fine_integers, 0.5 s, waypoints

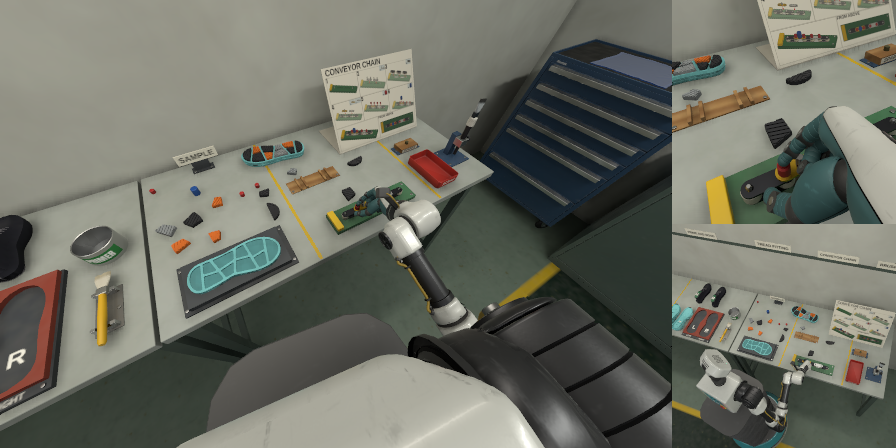R 463 -254 66, 39 54 -74, 84 -53 5, 14, tips 15 27 124, 14 67 126, 7 44 75, -10 40 66, -21 39 59. Base. Camera 80 -29 602, 53 -21 -82, -35 -94 1
46259,-25359,6575,-23354,-13143,-9288,1371,1500,2693,12425,1449,6722,12607,662,4406,7453,-989,4040,6585,-2147,3893,5928,0,0,0

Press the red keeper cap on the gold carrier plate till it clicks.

45946,-25449,4116,-23438,-12758,-8538,1280,1487,2713,12422,1069,6574,12439,658,4399,7455,-994,4002,6534,-2106,3934,5845,1,2,2
